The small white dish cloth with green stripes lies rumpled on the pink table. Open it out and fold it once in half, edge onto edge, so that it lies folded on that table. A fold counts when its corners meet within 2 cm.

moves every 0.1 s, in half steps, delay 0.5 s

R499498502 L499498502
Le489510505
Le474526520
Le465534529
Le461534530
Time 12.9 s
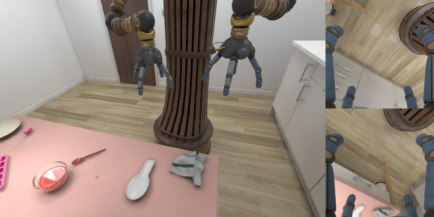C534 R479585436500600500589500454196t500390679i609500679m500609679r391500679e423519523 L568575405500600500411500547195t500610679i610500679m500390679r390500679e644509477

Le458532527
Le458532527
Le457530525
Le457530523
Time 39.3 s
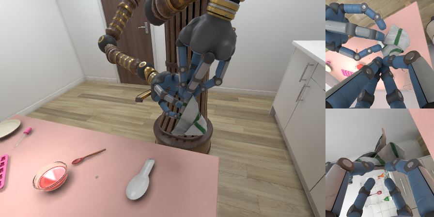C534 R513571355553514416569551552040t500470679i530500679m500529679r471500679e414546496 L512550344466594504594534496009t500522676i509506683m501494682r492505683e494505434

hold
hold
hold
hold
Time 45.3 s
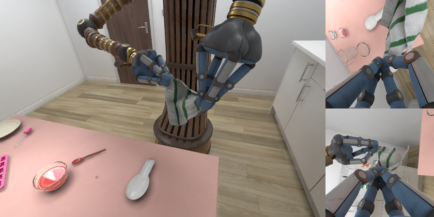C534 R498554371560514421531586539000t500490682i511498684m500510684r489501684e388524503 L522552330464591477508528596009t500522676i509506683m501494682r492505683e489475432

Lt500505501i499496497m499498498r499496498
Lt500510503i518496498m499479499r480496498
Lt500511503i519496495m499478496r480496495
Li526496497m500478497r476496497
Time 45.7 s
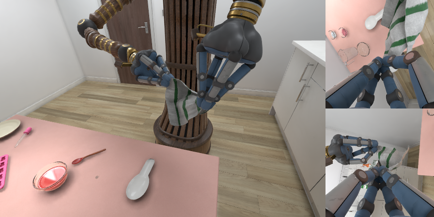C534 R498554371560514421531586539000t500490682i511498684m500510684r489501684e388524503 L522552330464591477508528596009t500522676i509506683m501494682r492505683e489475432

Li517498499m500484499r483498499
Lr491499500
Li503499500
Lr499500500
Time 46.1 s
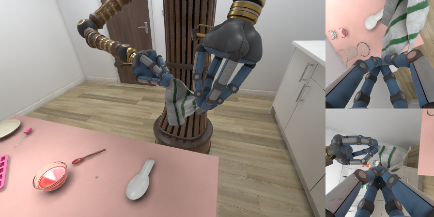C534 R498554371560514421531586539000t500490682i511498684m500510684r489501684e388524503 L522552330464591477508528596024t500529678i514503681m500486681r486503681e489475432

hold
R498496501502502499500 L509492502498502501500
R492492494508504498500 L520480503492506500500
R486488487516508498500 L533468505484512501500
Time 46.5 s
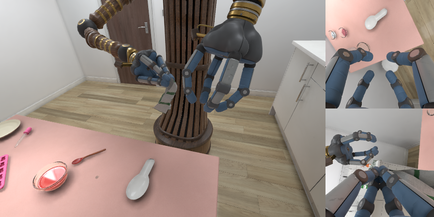C534 R498554371560514421531586539000t500490682i511498684m500510684r489501684e388524503 L522552330464591477508528596048t500534679i535500679m500467679r466500678e489475432

R476484480520510498500 L545460510478514502500
R475482478522512498500 L545464512473518501500
R481486483522512498500 L534476511467522501500
R486490487524512497500 L524484510461526501500
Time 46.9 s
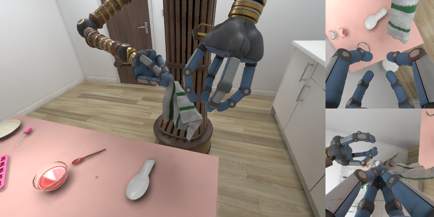C534 R498554371560515421532586540000t500490682i511498684m500510684r489501684e388524503 L523551330464590476509529595049t500535679i535500679m500466679r465500678e489475432

R487488489524514497500 L520486511461526501500
R487488489524514497500 L522488512461526501500e505526496
R486488487526512497500 L525488514461526501500e510526491
R481486483528514496500 L525488514461524503500
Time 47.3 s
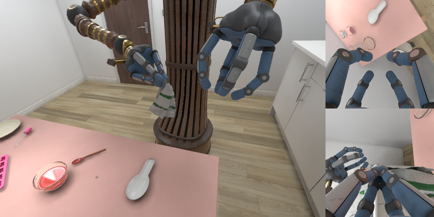C534 R493552366554525420538578550000t500490682i511498684m499510684r489501684e384507495 L532543331460585465520546587049t500535679i535500679m500466679r465500678e489475432

R475482478532516497500 L525488514461526503500
R474482476534518496500 L525488514463524502500
R474482474534518496500 L525490514465522502500e525532478
R480486481529514498500 L518492512471520502500e523522479
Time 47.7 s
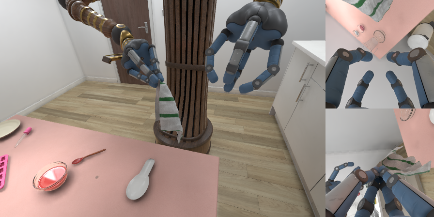C534 R489550363547538420545567559000t500490682i511498684m499510684r489501684e385487487 L536540333451571450535569564049t500535679i535500679m500466679r465500678e489480433

R484484486522510498500 L513492509480514502500
R488488493514508498500 L508494506486508502500
hold
R497498503
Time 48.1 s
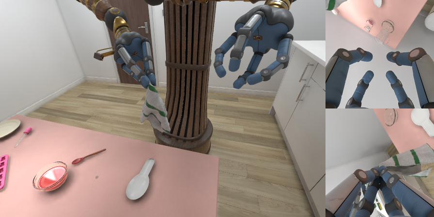C534 R483548358540555426555550567000t500490682i511499684m499510684r489501684e392461478 L540537335441556442544583535049t500535679i535500679m500466679r465500678e493487430

hold
hold
hold
hold
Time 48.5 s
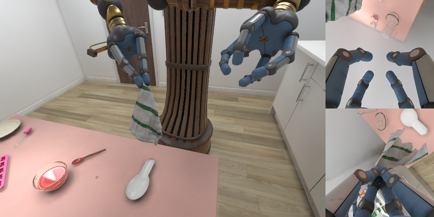C534 R480545355536564432561539569000t500490682i511499684m499510684r489501684e403441473 L543536336435547440546587518049t500535679i535500679m500466679r465500678e497491426

R501500504
hold
hold
R499498504
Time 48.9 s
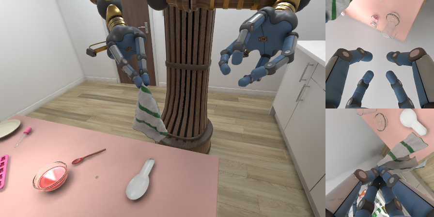C534 R480546355535564432561539569000t500490682i511499684m499510684r489501684e404440472 L543536336435547440545587518049t500535679i535500679m500466679r465500678e497491426

L501498504
hold
hold
hold
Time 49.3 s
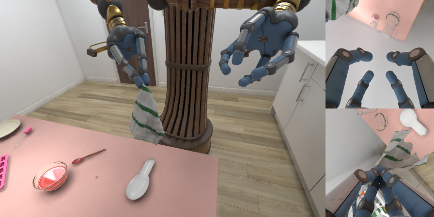C534 R480546355535564432561539569000t500490682i511499684m499510684r489501684e404440472 L543536336435547440545587518049t500535679i535500679m500466679r465500678e497491426

hold
hold
hold
hold
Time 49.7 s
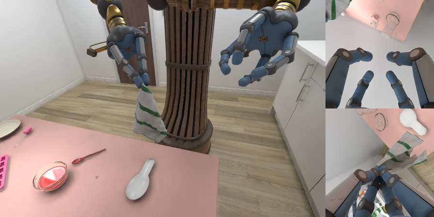C534 R480546355535564432561539569000t500490682i511499684m499510684r489501684e404440473 L543536336435547440545587518049t500535679i535500679m500466679r465500678e497491426

hold
hold
hold
hold
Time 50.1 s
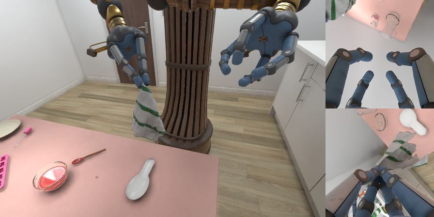C534 R480546355535564432561539569000t500490682i511499684m499510684r489501684e404440473 L543536336435547440545587518049t500535679i535500679m500466679r465500678e497491426

hold
hold
hold
hold
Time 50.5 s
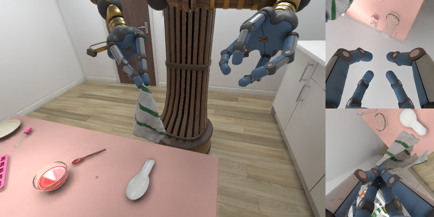C534 R480546355535564432561539569000t500490682i511499684m499510684r489501684e404440473 L543536336435547440545587518049t500535679i535500679m500466679r465500678e497491426

hold
hold
hold
hold
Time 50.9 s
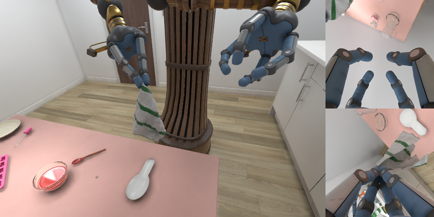C534 R480546355535564432561539569000t500490682i511499684m499510684r489501684e404440473 L543536336435547440545587518049t500535679i535500679m500466679r465500678e497491426

hold
hold
hold
hold
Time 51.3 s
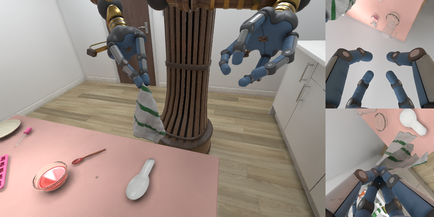C534 R480546355535564432561539569000t500490682i511499684m499510684r489501684e404440473 L543536336435547440545587518049t500535679i535500679m500466679r465500678e497491426

hold
hold
hold
hold
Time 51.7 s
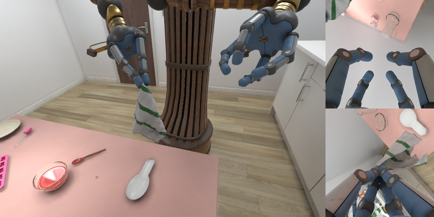C534 R480546355535564432561539569000t500490682i511499684m499510684r489501684e404440473 L543536336435547440545587518049t500535679i535500679m500466679r465500678e497491426

hold
hold
hold
hold
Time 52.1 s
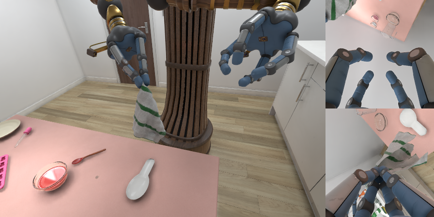C534 R480546355535564432561539569000t500490682i511499684m499510684r489501684e404440473 L543536336435547440545587518049t500535679i535500679m500466679r465500678e497491426

hold
hold
hold
hold
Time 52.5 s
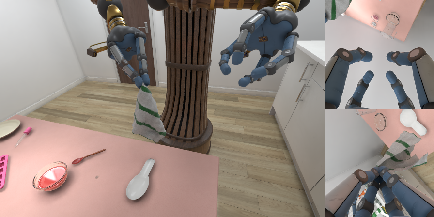C534 R480546355535564432561539569000t500490682i511499684m499510684r489501684e404440473 L543536336435547440545587518049t500535679i535500679m500466679r465500678e497491426

hold
L499510517495504497500
L495522535488506493500
L494536552480508489500e484542532
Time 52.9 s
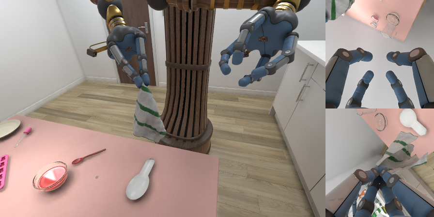C534 R480546355535564432561539569000t500490682i511499684m499510684r489501684e404440473 L543536336435547440545587518049t500535679i535500679m500466679r465500678e497491426

L493544564474510489500e484550538
L492550573471512487500e486562546
L492552575471512487500e487564549
L490542561478510490500e488552545
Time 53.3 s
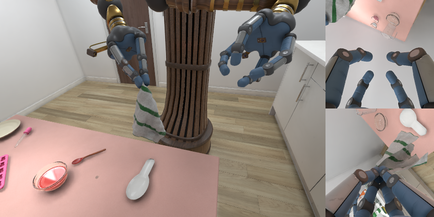C534 R480546355535564432561539569000t500490682i511499684m499510684r489501684e404440473 L543537338435546440547587515049t500535679i535500679m500466679r465500678e497493427

L492530544483508492500e494570554
L491524536486508494500e500578558
L491522536488506493500
L485524542486506494500e494548558
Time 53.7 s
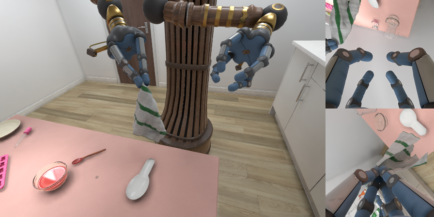C534 R480546356535564432561539569000t500490682i511499684m499510684r489501684e404440473 L541547352434540436556583495049t500535679i535500679m500466679r465500678e493504435

L473536560481508491500e495578599
L465542573476510490500e496584626
L458540579474512489500e489550615
L459540574476510488500e487528606
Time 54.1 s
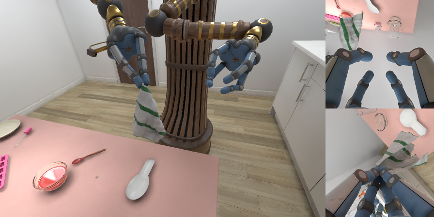C534 R480546355535564432561539569000t500490682i511499684m499510684r489501684e404440472 L539554362433536435560578481049t500535679i535500679m500466679r465500678e491518447

L460538565479508491500e497538615
L466532555483508492500e512546615
L475524544488508493500e519538596
L485514529491504496500e516524564
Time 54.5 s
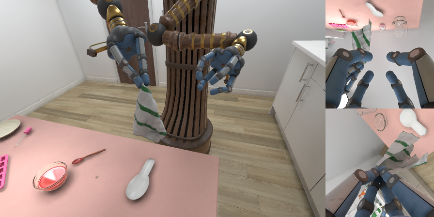C534 R480546355535564432561539569000t500490682i511499684m499510684r489501684e404440472 L533562375431531435564569466049t500535679i535500679m500466679r465500678e490533467

L496506514496502499500e508512529
hold
hold
hold
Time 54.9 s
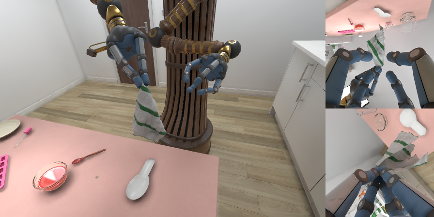C534 R479546356536564432561539569000t500490682i511499684m499510684r489501684e404440472 L524569388429527435566558452049t500535679i535500679m500466679r465500678e489541491

hold
hold
hold
hold
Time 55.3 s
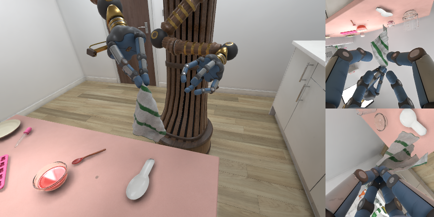C534 R480546356535564432561539569000t500490682i511499684m499510684r489501684e404440472 L523570390429525435566555449049t500535679i535500679m500466679r465500678e492544500

hold
hold
hold
hold
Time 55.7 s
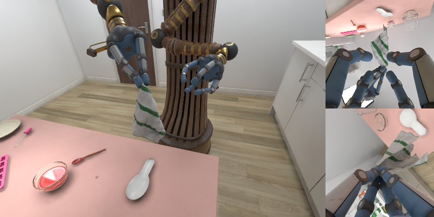C534 R480546356535564432561539569000t500490682i511499684m499510684r489501684e404440472 L523570390429525435566556449049t500535679i535500679m500466679r465500678e492544500

hold
hold
R504498501503508495500
R508498498505516490500
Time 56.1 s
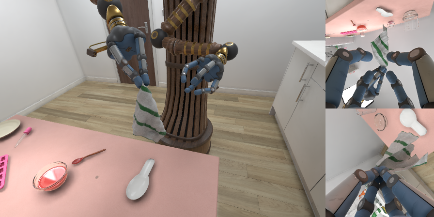C534 R480546356535564432561539569000t500490682i511499684m499510684r489501684e404440472 L523570390429525435566556449049t500535679i535500679m500466679r465500678e492544500

R509498495509524487500
R511498495510530485500
R515498494512534482500
R514500492511536480500
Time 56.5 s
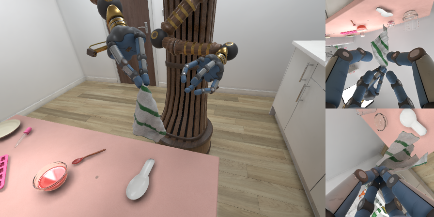C534 R480546356535564432562539568000t500490682i511499684m499510684r489501684e404440472 L523570390429525435566556449049t500535679i535500679m500466679r465500678e492544500

R514498492511538480500
R513498494513538480500
R514496492512538478500
R514498492510538478500
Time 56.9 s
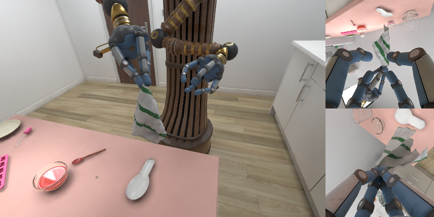C534 R481546354529565430578527557000t500490682i511499684m499510684r489501684e405442471 L523570390429525435566556449049t500535679i535500679m500466679r465500678e492544500

R512500492511538480500
R512496492511538480500e526514480
R514496492513536480500
R514498492513536480500
